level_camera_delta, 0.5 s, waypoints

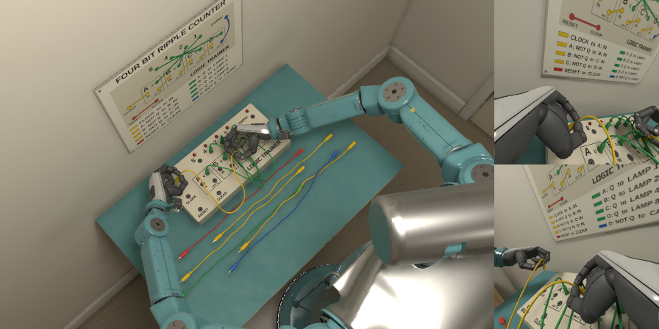R -47 1273 543, -55 49 -68, -80 -7 59, 0, tips 18 38 106, 19 53 107, 7 45 63. L -184 1258 480, 60 58 55, 68 -1 -73, 0, tips 18 -38 105, 19 -53 107, 7 -44 63. Base. Camera 1387, 0 93 38, 100 0 0

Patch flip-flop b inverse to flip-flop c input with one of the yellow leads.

R499506502500501500500t501504497i501495498m500500500 L499503501501499500500t501494497i501504498m500500500 B500500500
